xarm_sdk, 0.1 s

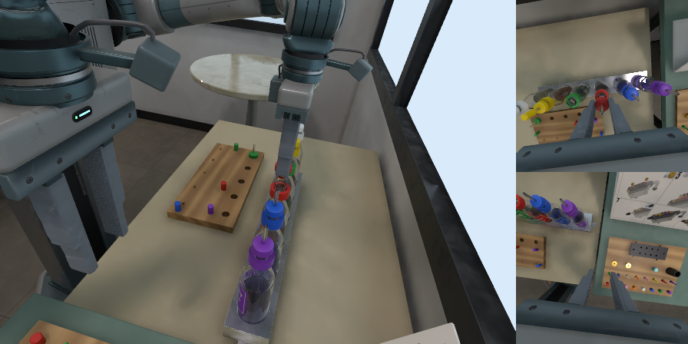R 524 -317 307, 0 0 -100, 15 -99 0, 40. L 638 -5 261, -1 0 -100, 15 -99 0, 31. Base. Camera 735 -447 559, -26 77 -59, 92 38 9
right.set_servo_cartesian([523.7, -317.4, 307.5, 179.8, 0.3, 8.5])
right.set_gripper_position(263)
left.set_servo_cartesian([637.8, -5.3, 260.9, 180.0, 0.3, 8.6])
left.set_gripper_position(207)
base.move(0.0, 0.0, 0.0)

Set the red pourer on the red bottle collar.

right.set_servo_cartesian([523.6, -317.5, 307.4, 179.8, 0.3, 8.5])
left.set_servo_cartesian([638.8, -5.1, 258.8, 179.9, 0.3, 8.6])
left.set_gripper_position(141)
base.move(0.1, 0.0, 0.0)
